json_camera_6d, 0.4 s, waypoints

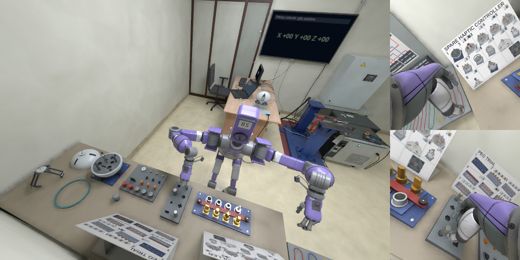R -55 358 959, -5 77 63, -32 59 -75, 32, tips 15 23 124, 23 70 125, 6 70 125, -10 40 66. L 526 442 703, -6 78 63, 31 -58 75, 50, tips 15 -14 124, 24 -80 125, 6 -79 125, -10 -40 66. Base. Camera 1000, 6 -77 -63
{"right": {"position": [-0.055, 0.358, 0.959], "rotation": [0.947, 0.239, -0.213, -0.316, 0.587, -0.746], "gripper": 0.032, "thumb": [0.015, 0.023, 0.124], "index": [0.023, 0.070, 0.125], "middle": [0.006, 0.070, 0.125], "ring": [-0.010, 0.040, 0.066]}, "left": {"position": [0.526, 0.442, 0.703], "rotation": [-0.949, -0.240, 0.207, 0.311, -0.583, 0.750], "gripper": 0.050, "thumb": [0.015, -0.014, 0.124], "index": [0.024, -0.080, 0.125], "middle": [0.006, -0.079, 0.125], "ring": [-0.010, -0.040, 0.066]}, "base": [0.000, 0.000, 0.000]}

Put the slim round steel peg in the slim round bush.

{"right": {"position": [-0.055, 0.372, 0.970], "rotation": [0.947, 0.241, -0.213, -0.317, 0.587, -0.745], "gripper": 0.026, "thumb": [0.015, 0.030, 0.123], "index": [0.023, 0.068, 0.125], "middle": [0.006, 0.067, 0.124], "ring": [-0.010, 0.040, 0.065]}, "left": {"position": [0.526, 0.443, 0.704], "rotation": [-0.949, -0.240, 0.207, 0.311, -0.583, 0.750], "gripper": 0.050, "thumb": [0.015, -0.014, 0.124], "index": [0.024, -0.080, 0.125], "middle": [0.006, -0.080, 0.125], "ring": [-0.010, -0.040, 0.066]}, "base": [0.000, 0.000, 0.000]}
